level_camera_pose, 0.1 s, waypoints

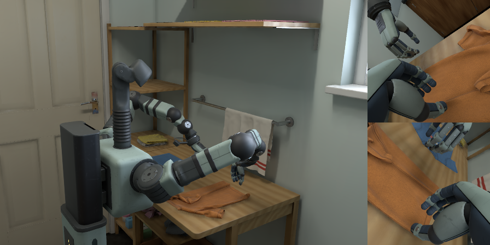R 237 614 1399, 1 100 -1, -44 2 90, 25, tips 13 20 104, 17 58 105, 3 59 105, -11 59 102. L 89 597 1490, -1 100 0, -88 -1 47, 27, tips 13 -20 104, 17 -59 105, 3 -59 105, -10 -59 102. Base. Camera 726, 0 25 97, 100 -1 0
R559654600501600499456502590025t500500500i500500500m500500500r500500500 L522649622499600500412499547027t500500500i500500500m500500500r500500500 B500500500

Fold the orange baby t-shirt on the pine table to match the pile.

R564657604500600499458501591023t500501500i500498500 L523651614499600500410499543027i500499500m500501500r500501500
